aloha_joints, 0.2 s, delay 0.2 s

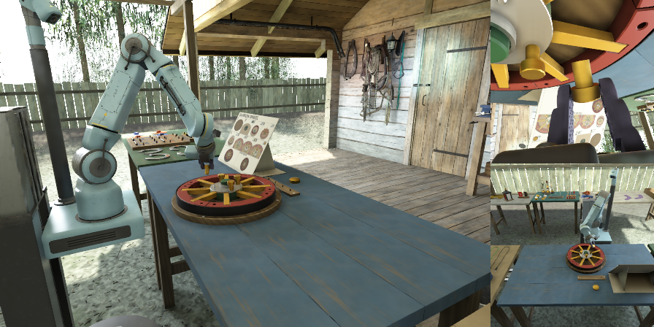R joints -17 24 -49 131 49 64 27, 445 -61 125, 28 42 -86, -82 57 1, 25. Torso joints 508. Base. Camera 99 -1087 413, 42 87 -25, 90 -44 -3
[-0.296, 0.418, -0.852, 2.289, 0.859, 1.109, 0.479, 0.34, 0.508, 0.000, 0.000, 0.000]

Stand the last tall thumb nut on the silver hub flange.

[0.066, 0.570, -0.819, 2.313, 0.944, 1.667, -0.098, 0.01, 0.509, 0.000, 0.000, 0.000]
